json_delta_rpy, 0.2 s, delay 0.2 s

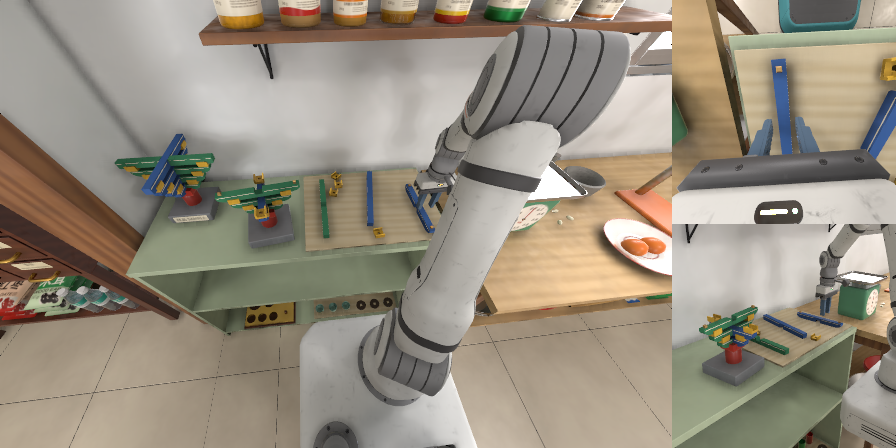R 482 -213 65, 0 0 -100, -4 100 0, 32. Base. Camera -1 142 610, 62 -7 -78, -11 -99 0

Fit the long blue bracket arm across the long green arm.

{"arm": {"position": {"x": 0.0, "y": 0.0, "z": -0.3}}}
